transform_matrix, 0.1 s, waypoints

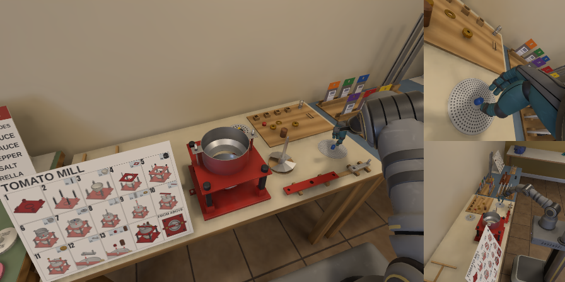R 537 -382 834, -1 1 -100, 87 -49 -1, 28, tips 13 19 104, 17 59 105, 4 59 105. Base. Camera 107 242 1409, 71 -17 -68, -29 -95 -6
matrix: 0.488 0.873 -0.007 0.537 0.873 -0.488 0.005 -0.382 0.001 -0.009 -1.000 0.834; gripper: 0.028; thumb: 0.013 0.019 0.104; index: 0.017 0.059 0.105; middle: 0.004 0.059 0.105
base: 0.000 0.000 0.000

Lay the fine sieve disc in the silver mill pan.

matrix: 0.489 0.872 0.000 0.539 0.872 -0.489 -0.001 -0.382 -0.001 0.001 -1.000 0.831; thumb: 0.014 0.019 0.104; index: 0.017 0.060 0.105; middle: 0.003 0.059 0.105
base: 0.000 -0.001 0.000
